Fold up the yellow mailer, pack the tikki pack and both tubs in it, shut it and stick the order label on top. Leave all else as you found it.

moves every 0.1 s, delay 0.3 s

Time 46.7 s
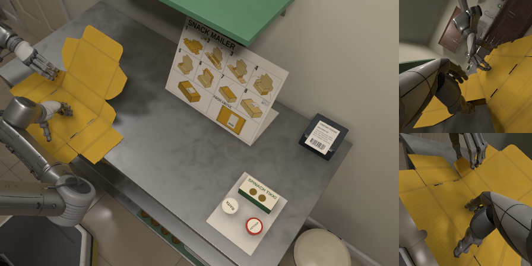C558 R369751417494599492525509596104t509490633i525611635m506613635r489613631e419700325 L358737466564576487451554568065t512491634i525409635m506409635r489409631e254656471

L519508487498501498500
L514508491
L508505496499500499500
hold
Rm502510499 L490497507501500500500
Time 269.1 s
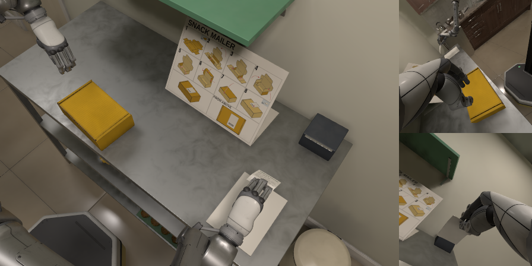C558 R539711340554547570528412537000t517544634i525556635m507557635r489553631e476643250 L385696439497600497428500569032t515474634i525425635m507425635r489425632e295686453

Rt496508497
Rt496508497
Rt496508497
Rt496508497
Rt496508497
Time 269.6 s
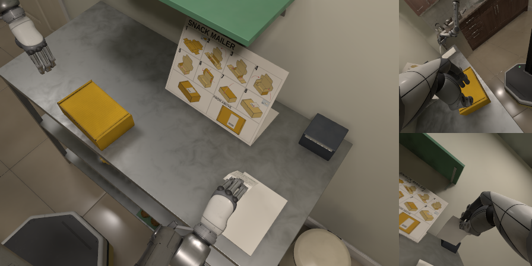C558 R527712341554547570528412537000t517544634i525556635m506557635r489553631e463644251 L372696439496600496428500569032t515474634i525425635m507425635r489425632e283686453

Rt496509497
Rt496509497
Rt496509497
Rt496509497
R495498501t496509497 L499501500
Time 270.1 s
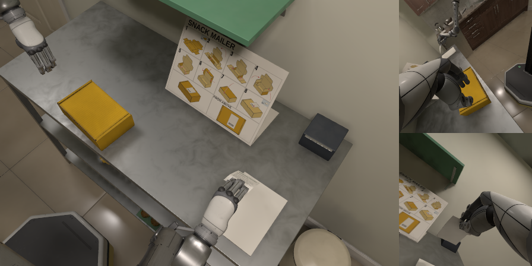C558 R527712340554547570528412537000t517543634i525555635m506557635r489553631e463643250 L372696438496600497428500569032t515474634i525425635m507425635r489425632e282686453

R475498510501500499500t496509497 L510514506
R453499522501501499500t496509497 L523530514
R443500529501502499500t496509497 L530537518
R441500530502501498500t496509497 L532539518
R440500529502500498500t496509497e502517508 L532539517
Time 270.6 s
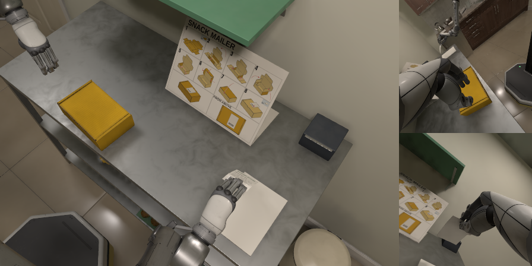C558 R523712342554546570528411537000t517543634i525555635m506557635r489553631e463643250 L375698440496600496428500569032t515474634i525425635m507425635r489425632e284687452

R440500528502500499500t496509497 L530536516
R439499529502501499500t496509497 L519523510
R439500529502501498500t496509497 L506508503
R440499531502500498500t496509497
R441500533502500498500t496509497e496544524
